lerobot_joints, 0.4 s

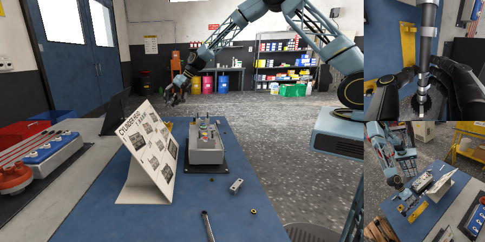R joints 7 38 14 94 30 22 -59, 903 123 205, 47 34 -81, 67 47 58, 22, tips 0 -25 176, 30 18 177, 0 20 178, -30 23 177. Torso joints 548. Base. Camera 149 944 465, 60 -73 -33, -78 -62 -3
{"j1.pos": 7.5, "j2.pos": 37.8, "j3.pos": 13.8, "j4.pos": 93.8, "j5.pos": 29.9, "j6.pos": 21.7, "j7.pos": -59.1, "grip.pos": 15, "thumb_x.pos": 0.0, "thumb_y.pos": -24.9, "thumb_z.pos": 175.7, "index_x.pos": 30.3, "index_y.pos": 18.2, "index_z.pos": 177.0, "middle_x.pos": 0.0, "middle_y.pos": 20.5, "middle_z.pos": 178.2, "ring_x.pos": -30.3, "ring_y.pos": 22.6, "ring_z.pos": 176.7, "t1.pos": 548.4, "forward.pos": 0.0, "left.pos": 0.0, "turn_left.pos": 0.0}

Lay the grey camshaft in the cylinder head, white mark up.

{"j1.pos": -4.1, "j2.pos": 29.1, "j3.pos": 3.4, "j4.pos": 101.1, "j5.pos": 21.9, "j6.pos": 28.3, "j7.pos": -46.1, "grip.pos": 4, "thumb_x.pos": 0.0, "thumb_y.pos": -1.7, "thumb_z.pos": 166.0, "index_x.pos": 30.3, "index_y.pos": 9.2, "index_z.pos": 173.7, "middle_x.pos": 0.0, "middle_y.pos": 7.5, "middle_z.pos": 173.2, "ring_x.pos": -30.3, "ring_y.pos": 16.2, "ring_z.pos": 174.7, "t1.pos": 548.8, "forward.pos": 0.0, "left.pos": 0.0, "turn_left.pos": 0.0}
